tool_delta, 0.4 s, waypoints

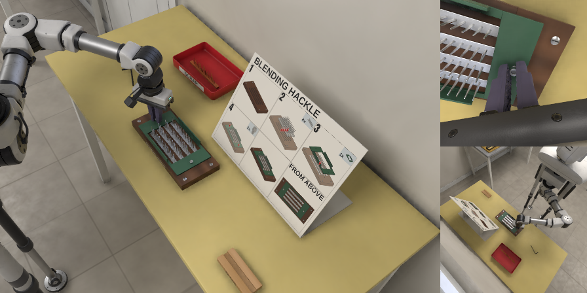R -197 964 898, -1 100 0, -90 -1 43, 9. Base. Camera 1008, 0 78 63, 100 0 0

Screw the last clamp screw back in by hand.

R500500500500500500515 B500500500
